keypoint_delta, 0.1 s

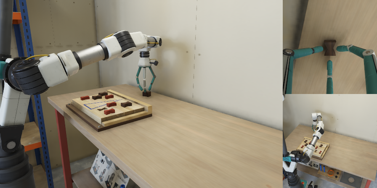R 19 322 1310, 0 100 0, -90 0 -43, 41, tips 0 -27 199, 23 13 199, -23 13 200. Base. Camera 1215, -1 26 97, 100 2 0

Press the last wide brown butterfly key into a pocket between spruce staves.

R500514500492499496507499503t500504500i496498500m505498500 B500500500
